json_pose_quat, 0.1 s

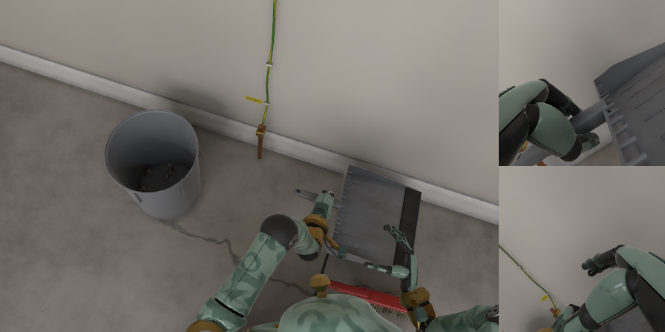R 394 -80 303, 22 97 4, 97 -22 5, 81, tips 13 -10 103, 18 89 104, 3 90 105. L 512 52 167, 48 -7 -87, -87 -12 -47, 5, tips 12 -27 103, 13 -49 104, 6 -39 51. Camera 46 100 1306, 39 15 -91, 35 -94 0
{"right": {"position": [0.394, -0.080, 0.303], "rotation": [0.438, -0.530, -0.444, -0.575], "gripper": 0.081, "thumb": [0.013, -0.010, 0.103], "index": [0.018, 0.089, 0.104], "middle": [0.003, 0.090, 0.105]}, "left": {"position": [0.512, 0.052, 0.167], "rotation": [0.139, -0.720, 0.647, -0.209], "gripper": 0.005, "thumb": [0.012, -0.027, 0.103], "index": [0.013, -0.049, 0.104], "middle": [0.006, -0.039, 0.051]}}

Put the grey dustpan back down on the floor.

{"right": {"rotation": [0.437, -0.530, -0.444, -0.575]}, "left": {"position": [0.516, 0.038, 0.156], "rotation": [0.134, -0.715, 0.652, -0.216], "gripper": 0.000, "thumb": [0.019, -0.054, 0.089], "index": [0.016, -0.033, 0.097], "middle": [0.005, -0.038, 0.052]}}
